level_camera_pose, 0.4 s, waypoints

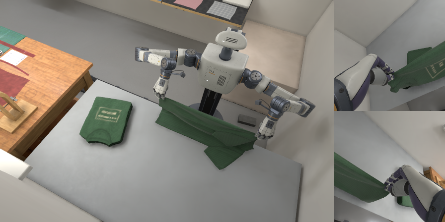R 15 1061 791, 2 100 3, -43 3 -90, 0, tips 16 40 125, 22 53 126, 3 50 126, -12 47 121, -28 49 109. L 564 1057 529, 1 100 3, 43 -3 90, 0, tips 15 -40 125, 22 -52 126, 7 -51 125, -13 -47 121, -28 -49 110. Base. Camera 1299, 3 84 54, 100 -4 0
R504765448502600503457503410000t500500500i500500500m500500500r500500500l500500500 L641764382501600503543497590000t500500500i500500500m500500500r500500500l500500500 B500500500

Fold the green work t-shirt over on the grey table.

R502770443500600500458500409000t506542475i496474487m502486492 L639769377500600500543500590000t506458475i496526487m498511494
